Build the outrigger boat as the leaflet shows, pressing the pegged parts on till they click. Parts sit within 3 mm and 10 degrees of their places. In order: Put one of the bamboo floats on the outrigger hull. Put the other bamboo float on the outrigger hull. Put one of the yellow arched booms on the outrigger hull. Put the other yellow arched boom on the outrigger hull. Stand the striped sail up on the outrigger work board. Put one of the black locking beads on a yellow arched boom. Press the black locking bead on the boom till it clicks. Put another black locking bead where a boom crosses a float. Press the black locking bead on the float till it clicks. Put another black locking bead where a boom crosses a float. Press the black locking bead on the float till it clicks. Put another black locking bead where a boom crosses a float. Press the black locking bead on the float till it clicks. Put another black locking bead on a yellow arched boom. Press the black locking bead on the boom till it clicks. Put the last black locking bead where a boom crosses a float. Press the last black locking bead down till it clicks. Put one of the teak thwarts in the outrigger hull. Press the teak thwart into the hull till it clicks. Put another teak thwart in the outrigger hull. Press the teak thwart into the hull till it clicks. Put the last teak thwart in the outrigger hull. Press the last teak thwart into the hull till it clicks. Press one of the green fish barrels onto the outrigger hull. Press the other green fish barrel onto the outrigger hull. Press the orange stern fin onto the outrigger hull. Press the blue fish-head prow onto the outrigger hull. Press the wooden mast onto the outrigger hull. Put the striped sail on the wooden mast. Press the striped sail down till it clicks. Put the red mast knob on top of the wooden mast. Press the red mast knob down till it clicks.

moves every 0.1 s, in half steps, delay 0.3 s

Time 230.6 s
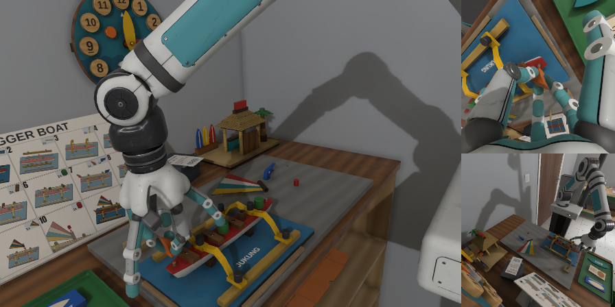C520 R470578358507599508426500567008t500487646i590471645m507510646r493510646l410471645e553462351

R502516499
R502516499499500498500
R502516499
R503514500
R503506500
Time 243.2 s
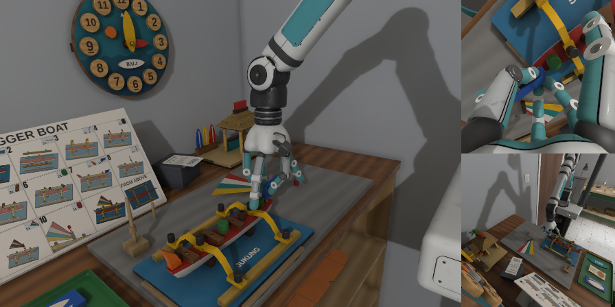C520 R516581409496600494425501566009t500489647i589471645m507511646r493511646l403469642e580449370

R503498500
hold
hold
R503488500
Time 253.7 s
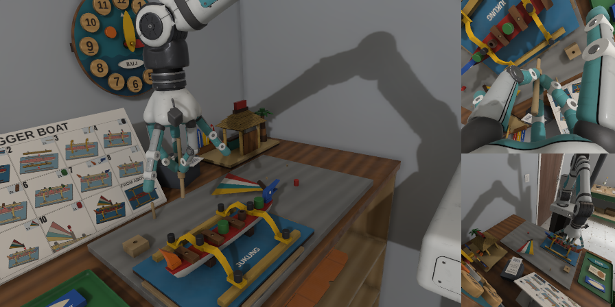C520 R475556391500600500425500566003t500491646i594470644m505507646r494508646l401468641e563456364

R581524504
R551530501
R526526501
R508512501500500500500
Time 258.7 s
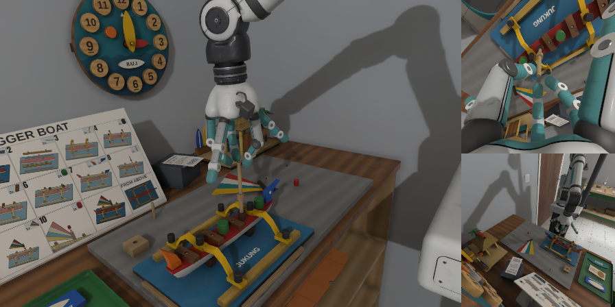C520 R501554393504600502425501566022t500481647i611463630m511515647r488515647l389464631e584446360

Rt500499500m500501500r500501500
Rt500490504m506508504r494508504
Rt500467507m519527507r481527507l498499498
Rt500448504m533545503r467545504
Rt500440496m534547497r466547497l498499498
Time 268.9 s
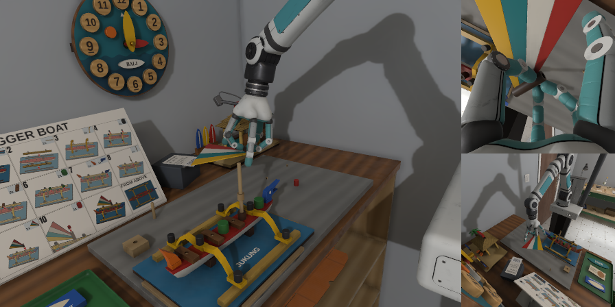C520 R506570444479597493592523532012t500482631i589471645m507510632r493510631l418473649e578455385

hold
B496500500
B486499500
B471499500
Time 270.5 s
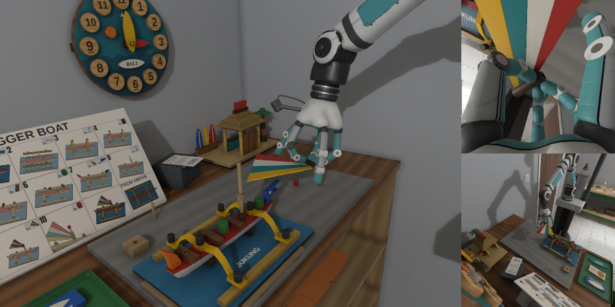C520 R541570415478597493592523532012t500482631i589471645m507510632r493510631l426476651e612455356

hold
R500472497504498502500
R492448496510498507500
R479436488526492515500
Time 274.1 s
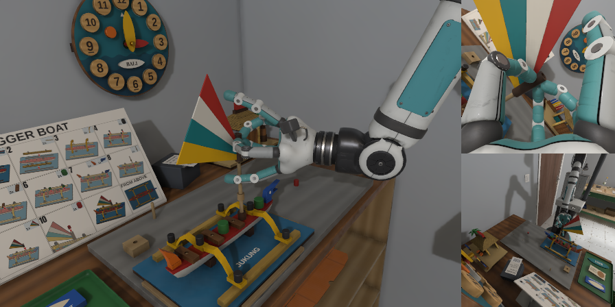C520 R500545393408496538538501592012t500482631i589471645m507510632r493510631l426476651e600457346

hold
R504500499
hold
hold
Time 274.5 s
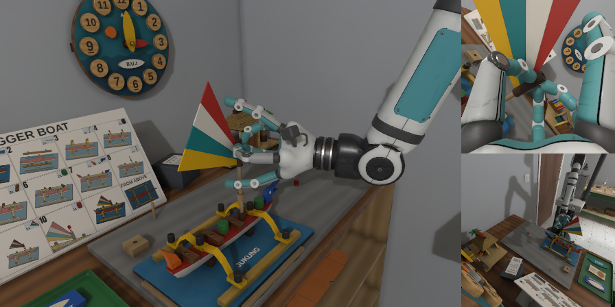C520 R500548393408496538538501593012t500482631i589471645m507510632r493510631l426476651e598459347

R503500500
R503508500e498512501
R503524500e498528501
R503540500e497542502
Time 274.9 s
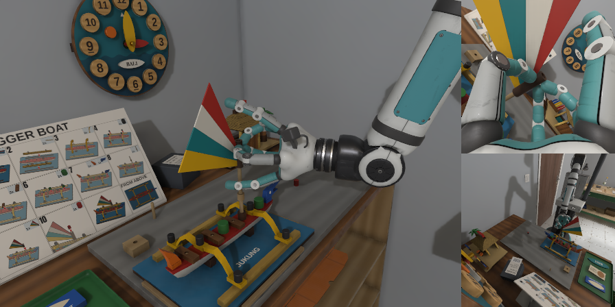C520 R501549393408496538538501593012t500482631i589471645m507510632r493510632l426476651e598459348

R503546500e494546502
R503544500e494546502
R504536499e500540500
R504524499e508532494
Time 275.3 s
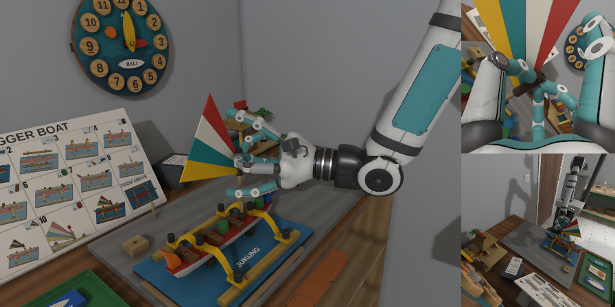C520 R500554393408496538538501593012t500482631i589471645m507510632r493510632l426476651e597465348

hold
hold
hold
hold
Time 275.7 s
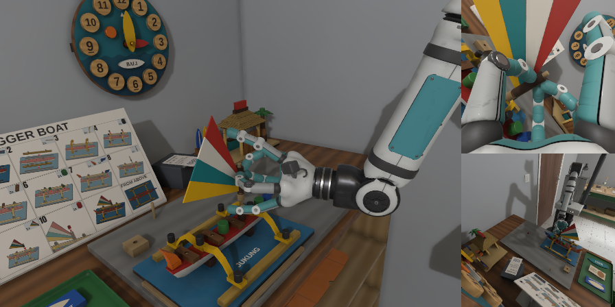C520 R501563393408496538538501593012t500482631i589471645m507510632r493510632l426476651e597473348

hold
Rt500497499m501502500r499502500l506502501
Rt500497500
Rt500496501m503504503r497503503l506502501
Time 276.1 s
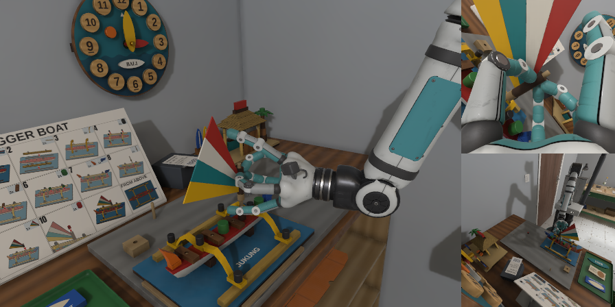C520 R501563393408496538538501593012t500482631i589471645m507510632r493510632l426476651e598473348

Rt500494503r497503503l506502501
Rt500493504m503504503r497503503l506502501
Rt500493504m503504503r497504503l506502501
Rt500494503m503504503r497504503l506502501
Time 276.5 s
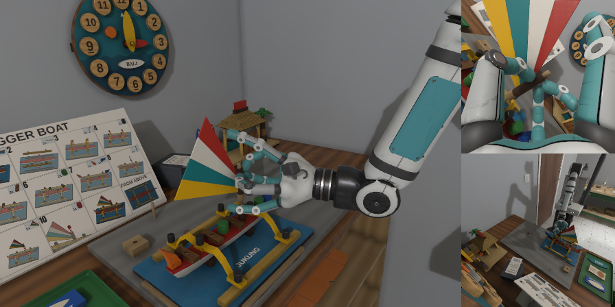C520 R501563393408496538538501593018t500479631i589471645m509512633r492512633l432478652e598473348

Rt500494502m503504503r497504503l506502501
Rt500495501m503504502r497504502l506502501
Rt500495501m503504502r497504502l506502500
Rm502503502r498503502l505502500
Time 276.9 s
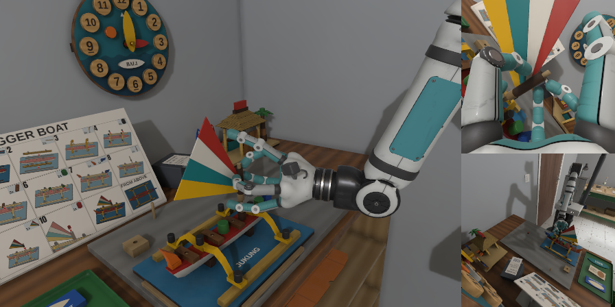C520 R501563393408496538538501593031t500471635i589471645m512517637r488516636l439480653e598473348

Rt500496503
R504496499t500498503l504501500
R516494495499500498500t500499503m501501501r499501501l503501500
R530492490498500497500t500498503
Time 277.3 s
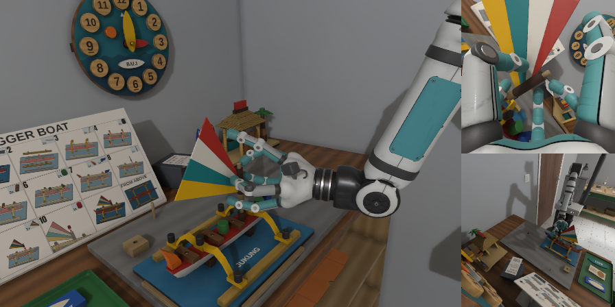C520 R501563393408496538538501593041t500466637i589471645m515521639r485520639l445482654e598473348

R538486487497500492500t500497503m501501502r499501502l502501500
R539480485495500486500t500496502r499501501
R535478486494500489500t500495502m501501501r499501501
R527480490498500494500t500495502m501501501r499501501
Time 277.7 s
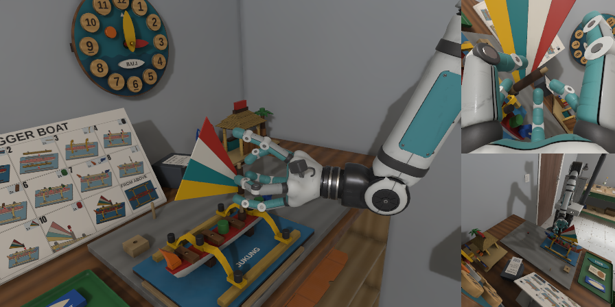C520 R505562391408499538538501592044t500463641i589471645m516522640r484521640l448482654e600472347

R516490495t500496502m501502501
Rt500497502r499501501
Rt500497502m501501501r499501501
Rt500497502m501501501r499501501
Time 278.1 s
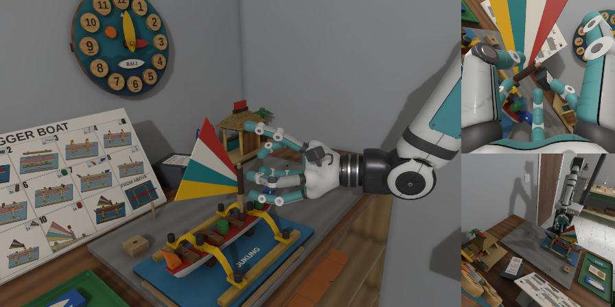C520 R511558389408506538538501592050t500457644i589471645m517523642r483522641l449484654e610465341

hold
Rm501501501r499501501
Rt500498501m502503502r498503502l499500499
Rt500488503i499500500m510513506r491514506l490497499
Rt500474503i498501501m522530507r478531508l477492497
Rt500466500i497501501m527537503r470541503l469490494
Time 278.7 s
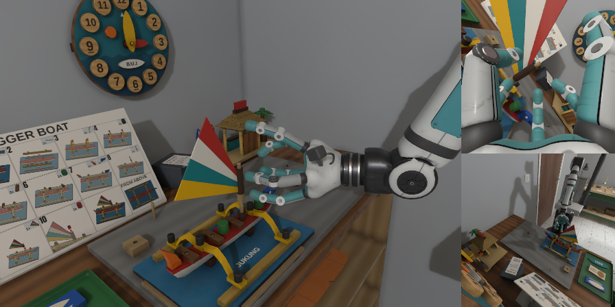C520 R511558389408506538538501592056t500453647i589471645m518525643r482524643l449484654e611465341

Rt500470498m525535498r476533499l474491494
Rt500482497i498501501r485521496l484495495
Rt500492498m509512497r492511497
Rt500497499
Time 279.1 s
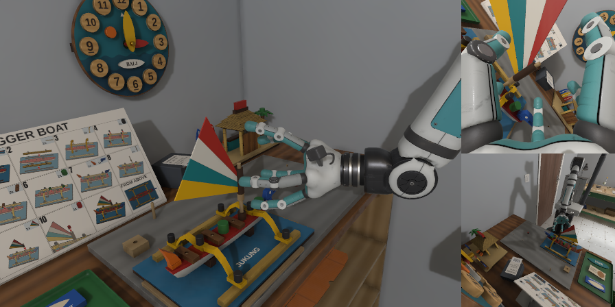C520 R511558389408506538538501592128t500423649i587472646m541556651r459557651l426476650e611465341

Rt500498499
R503492500
R503478500e502480499
R503464500e500464500
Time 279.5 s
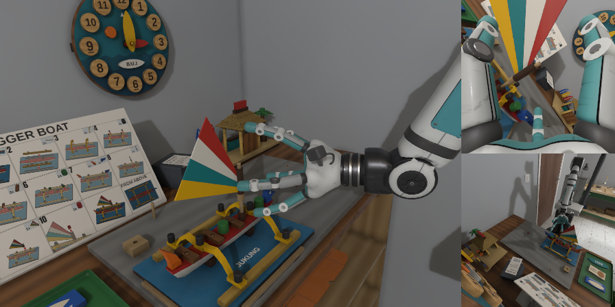C520 R511558389408506538538501592158t500410647i586472646m553573647r447573647l415472647e611465341

R503456500e500458500
R503460500e500460500
R503470500e497470502
hold
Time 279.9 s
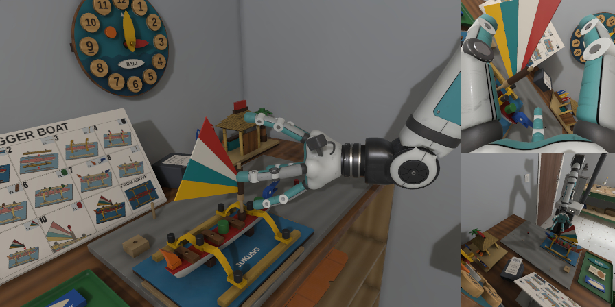C520 R511553389408506538538501592158t500410646i585472646m553573647r447573647l415472647e611461341

hold
hold
hold
hold
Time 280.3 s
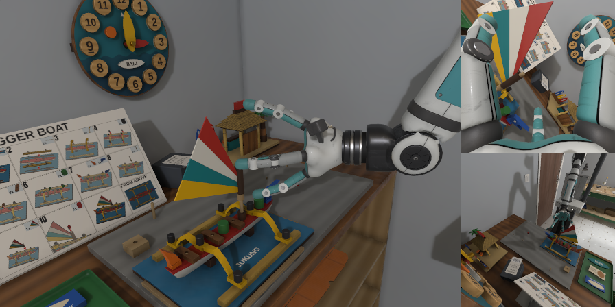C520 R511548389408506538538501592158t500410646i585472646m553573647r447573647l415472647e611455341

R507482500497500500500t500503500i497501500m498498500r502498500l502501500
R510468497496500498500t500506500i494502500m496495500r504495500l505502500
R512462496494502495500t500509500i491503500m495493500r505493500l508503500
R510466497490502493500t500510500i490503500m494492499r506492499l510503500
R510470497484504489500t500510500i490503500m494492499r506492499l510503499
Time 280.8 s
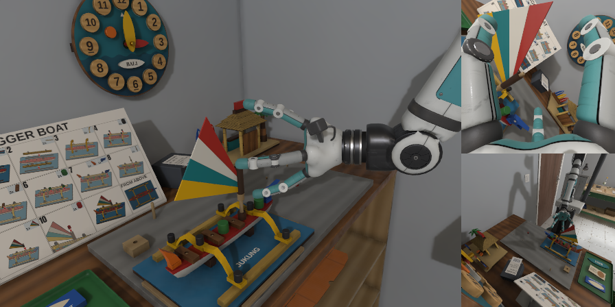C520 R511547389408507538538502592158t500410647i585473647m553572647r447573647l415472647e613454340

R512474499479506486500t500507500i490503500m494492499r506492499l510503499
R510482497476506481500t500506500i490503500m494492500r506492500l510503500
R509490498473508480500t500505500i489503500m494491500r506491500l510503500
R509496498473510480500t500506500i489504500m493491500r506491500l511503500
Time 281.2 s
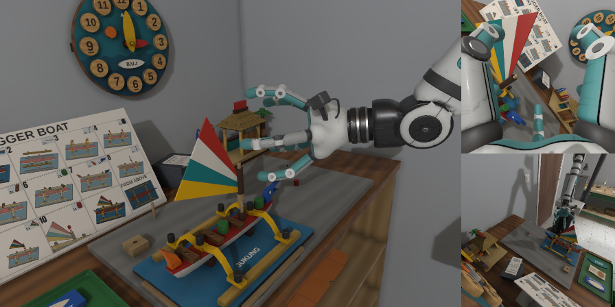C520 R513541388409515539540507591139t500422647i573476647m545562647r455563647l426476647e623450334

R507498500472512479500t500507500i489504500m493490500r507491500l511504500
R504496502472512479500t500508500i489504500m493491500r507491500l511504500
R502496503472512479500t500509500i489503500m493490500r507490500l511504500
R501498504472514479500t500509500i489503500m493490500r507490500l511504500
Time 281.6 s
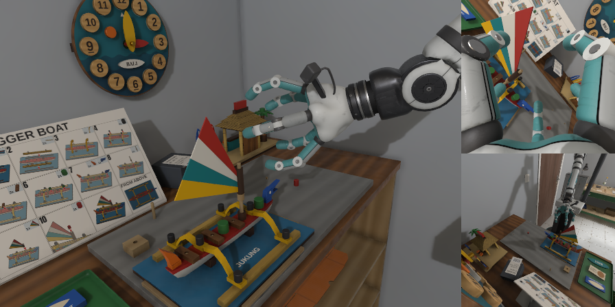C520 R515539387415535539547518586117t500430647i561480647m538552647r462553647l438480647e634447328

R496498505470516477500t500509500i489504500m493490500r507490500l511503500
R495498506470516477500t500509500i488504500m493490500r507490500l511503500
R495498506472516476500t500509500i488504500m493490500r507490500l512503500
R493498508472518476500t500510500i488504500m493490500r507490500l512504500
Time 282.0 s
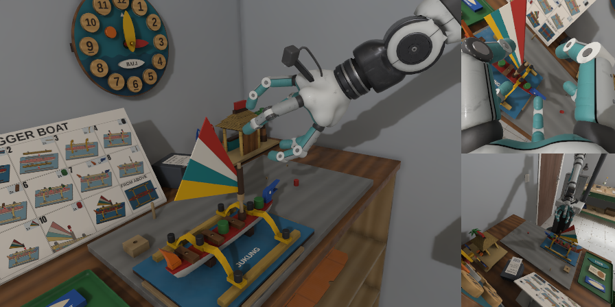C520 R515539388426556537559528576092t500440647i548484647m530541647r470542647l451484647e636447326

R490498507472520476500t500511500i489504500m493490500r507490500l511504500
R489496508475520476500t500511500i489504500m493490500r507490500l511504500
R489496508476518475500t500512500i488504500m493490500r507490500l511504500
R490498510478518477500t500511500i492502500m493491500r507490500l512504500
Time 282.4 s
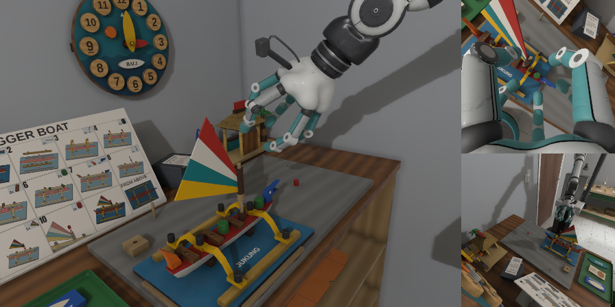C520 R514540389442576531573531561066t500451647i535489647m522530647r478531647l464488647e632448328

R488498511478518477500t500511500i494502500m496496500r504495500l506502500
R486498511479518478500t500511499i496501499m497496499r503496499l505502499
R484498509482518479500t500512499
R486498508483516480500t500502499i495501498m497496498r503496498l505502498
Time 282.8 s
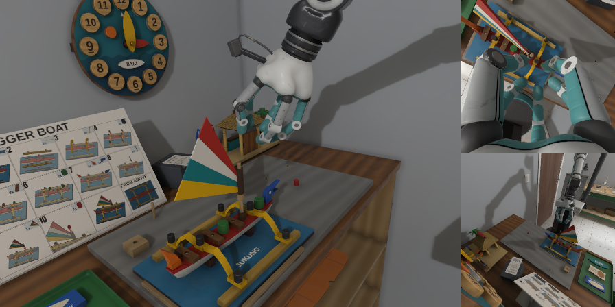C520 R511540390461589523586526544039t500466647i522493647m514519647r486519647l477493647e621450333

R484498509484516482500t500503498i491503496m495493496r505493496l509503496
R486500511486516481500t500501500i499500500m500500501r500500501l500500501
R484504509487514482500t500503501i502499501r499502501l498499501
R484518505488512484500
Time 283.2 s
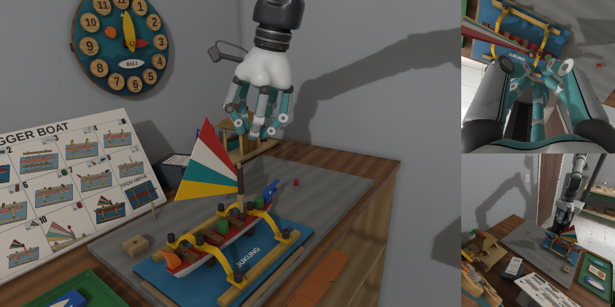C520 R508540392479597512594517528024t500478646i518494646m511515646r489515646l482494646e609455339

R484534499490512487500t500499500i501500500m500500499r500500499l500499500
R486538495493510490500t500503498i495502497m497495496r503495497l505502497
R491534494494506492500t500502500i501500500m501501500r499501500l499500500
R495532494
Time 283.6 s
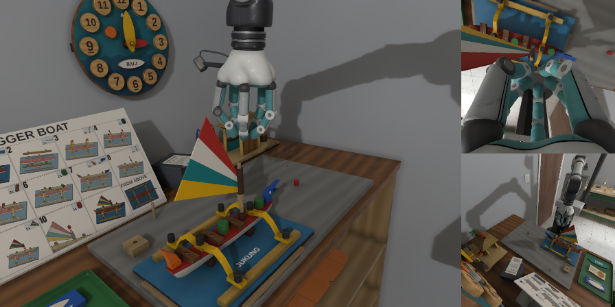C520 R504542394494600504598506516022t500479646i517494646m511515647r489515646l483495646e598463346

R498528494499502498500i503499502m502503502r498503502
R499514496
hold
hold
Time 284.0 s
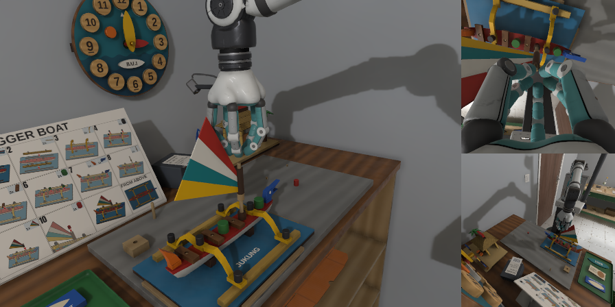C520 R501551392500600499599500511020t500481646i516495645m510514646r490514645l484495645e591468348

hold
R503512500
R503526500
R503532500
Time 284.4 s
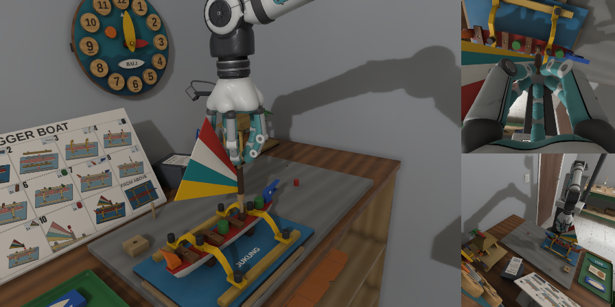C520 R501553392500600499599500510022t500481646i518494647m511515646r489515646l482494646e591469348

R504526499
R504514499
hold
R503498500
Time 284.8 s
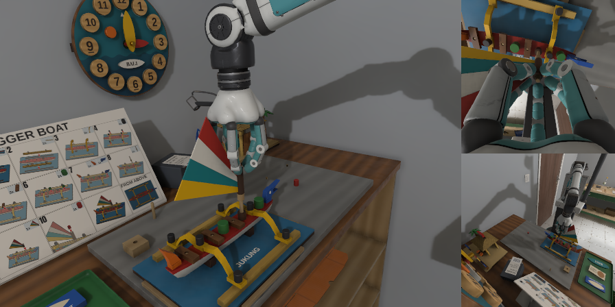C520 R501558392500600499599500510022t500481646i518494647m511515646r489515646l482494646e590470349

hold
hold
hold
Rt500503500i497501500m498498500r502497500l502500500
Rt500505500i495502500m497497500r503496500l504501500
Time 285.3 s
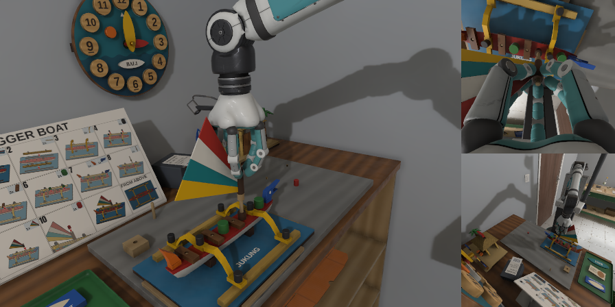C520 R501560392500600499599500510022t500481646i518494647m511515646r489515646l482494646e589470349

Rm497496500
Rt500505500i495502500m497496500r503496500l504501500
Rt500499500i495502500m497496500r503496500l504501500
Rt500499500i499500500m500500499r503496500
Rt500507496i491503495m495493495r505493495l507502496
Rt500514493i483505489m491487490r509487490l515505491
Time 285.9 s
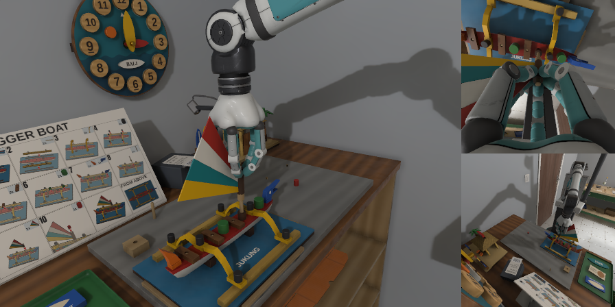C520 R501560392500600499599500510014t500485647i514496647m509512647r491512647l485495646e589470349

Rt500516491i480507486m489484488r511485487l517506488
Rt500512494i483505489m491487491r509488490l513505491
Rm492487491
Rt500511494
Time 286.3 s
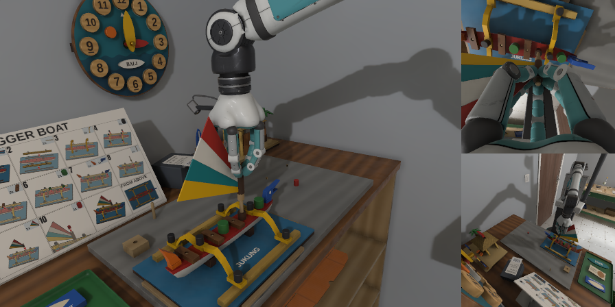C520 R501560392500600499599500510011t500486646i513496647m507511646r493510647l487495646e589470349

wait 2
R503498500500492500500
R503498500500482500500
R504498499500480500500
R504498499500484500500m493486492
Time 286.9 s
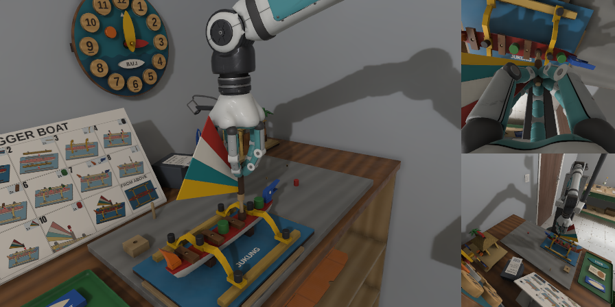C520 R501560392500600499599500510010t500487646i512496647m507511646r493510646l488496645e589470349

R503496500500490500500
hold
hold
hold
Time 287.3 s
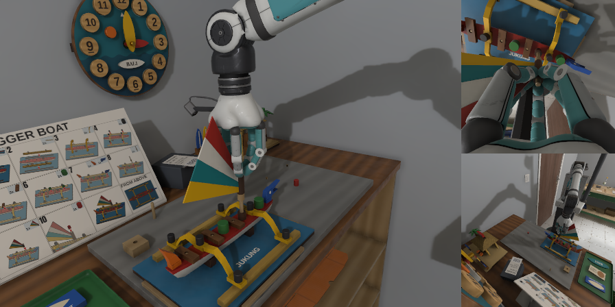C520 R501560392500600500597500523010t500487646i512496647m507511646r493510646l488496645e589470349

R504498499500504500500
R504500499500508500500
R503504500
R503508500
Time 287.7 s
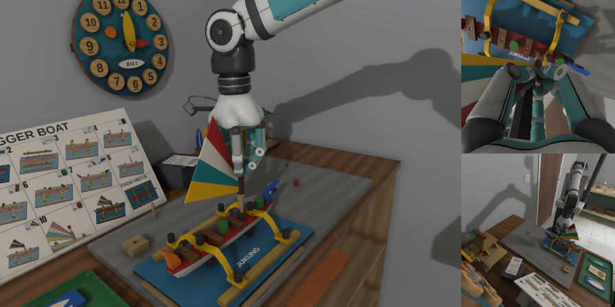C520 R501560392501600500597500524010t500487646i512496647m507511646r493510646l488496645e589470349

R503516500t500512493i482504488m493485490r509487490l513506491
R504522499t500513492i480505487m491483488r510485489l515507490
R504530499t500515491i478506485m490482487r511484487l517507489
R504534499i478507485m487482486r512483486l519507487
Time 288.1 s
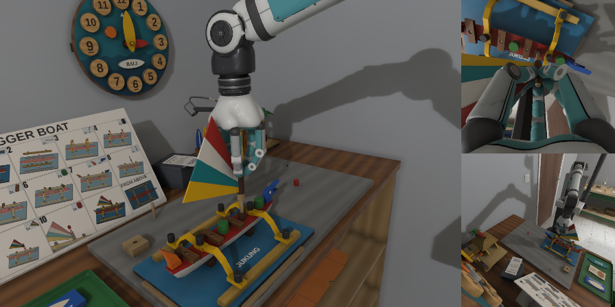C520 R501560392500600500598500521010t500487646i512496647m507511646r493510646l488496645e589470349

R504532499
R504532499499500498500
hold
hold
